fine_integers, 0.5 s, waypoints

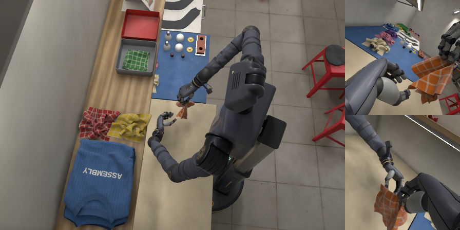R 335 -151 237, -5 25 -97, 71 69 14, 0, tips 16 48 121, 21 59 126, 4 57 126, -12 59 121, -27 53 109. L 380 -78 125, -53 -77 -37, -82 57 0, 25, tips 15 -27 124, 21 -67 125, 4 -66 125, -13 -67 122, -28 -70 109. Base. Camera 97 559 1784, 16 -36 -92, -90 -44 1
33506,-15066,23690,-11362,-27616,-3172,0,1556,4840,12138,2137,5932,12631,378,5652,12550,-1202,5892,12082,-2725,5298,10947,37969,-7768,12510,9319,-17772,6343,2451,1467,-2718,12415,2097,-6695,12549,412,-6644,12510,-1260,-6749,12159,-2762,-6981,10900,0,0,0

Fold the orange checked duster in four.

33527,-15046,23755,-11366,-27613,-3172,0,1654,5576,11825,2048,4784,12204,443,5304,12304,-1203,5950,12089,-2717,5290,10947,37623,-8129,12092,9385,-17835,6364,2481,1495,-2663,12406,2094,-6683,12474,414,-6597,12506,-1262,-6742,12162,-2757,-6964,10898,23,0,-2
